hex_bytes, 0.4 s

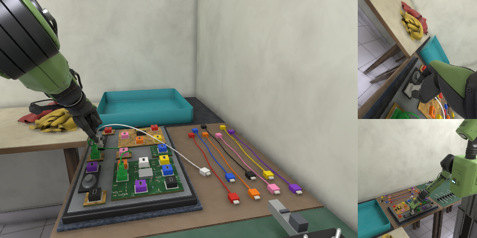R -264 289 684, 36 93 5, -25 5 97, 4, tips 16 34 123, 15 63 125, 7 45 62, -10 43 56. Base. Camera 359, 0 32 95, 100 1 0

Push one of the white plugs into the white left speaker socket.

8008008007FE7F57FBFFF800800800800800800800800800800800800800800800
